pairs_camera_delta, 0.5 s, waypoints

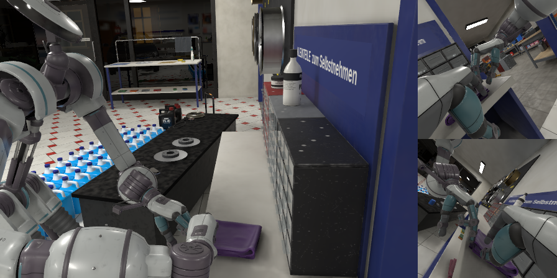R 1 283 898, 23 56 80, 8 -83 56, 3, tips 22 41 153, 24 75 155, 9 54 93. L -65 308 977, 47 88 -4, -67 38 64, 53, tips 21 -8 153, 21 -107 155, 9 -54 93. Camera 1422, -5 -95 -31

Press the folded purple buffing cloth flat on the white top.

R: position x=+6 y=-3 z=-9 thumb thumb_x=+0 thumb_y=+0 thumb_z=+0 index index_x=+0 index_y=+0 index_z=+0 middle middle_x=+0 middle_y=+0 middle_z=+0 | L: position x=-12 y=-32 z=+2 rotation rx=+0.1 ry=+0.0 rz=+0.0 grip=-1 thumb thumb_x=+0 thumb_y=+0 thumb_z=+0 index index_x=+0 index_y=+0 index_z=+0 middle middle_x=+0 middle_y=+0 middle_z=+0
